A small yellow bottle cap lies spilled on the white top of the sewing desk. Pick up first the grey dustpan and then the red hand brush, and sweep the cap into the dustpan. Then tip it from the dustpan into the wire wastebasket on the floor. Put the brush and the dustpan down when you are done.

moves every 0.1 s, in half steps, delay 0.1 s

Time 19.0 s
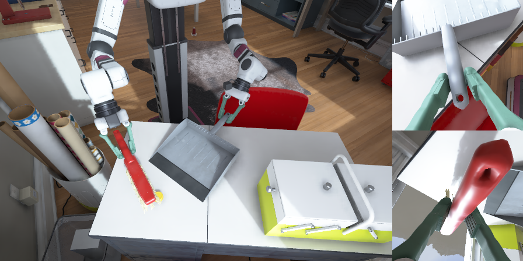C549 R453630330534581452581500559020e419591416 L534644385461577449421500561022e547599473

R478506446501476503500
R480516461501478503500
R483528476501482503500
R489538490503486504500
R494540499503490504500
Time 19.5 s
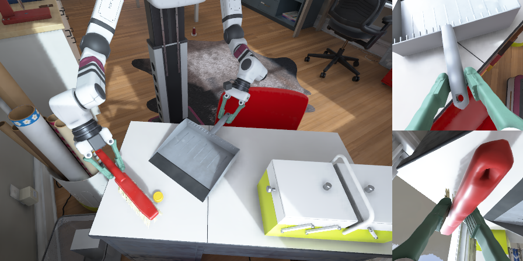C549 R448636320541583463568500574020e426581402 L534644385461577449421500561022e547599473

R497534505501494503500
R500524504
R499512502
hold
hold
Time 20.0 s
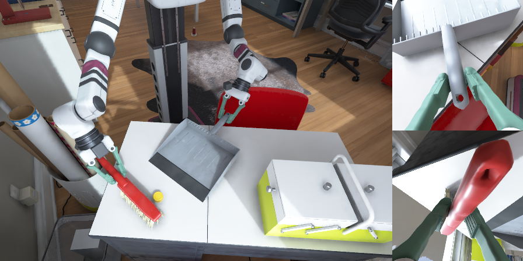C549 R448642320541584464566500575020e430579400 L534644385461577449421500561022e547599473

R512494515500496500500
R529490531500494500500
R545492548499492497500
R554496561499490497500
R559498570499492497500
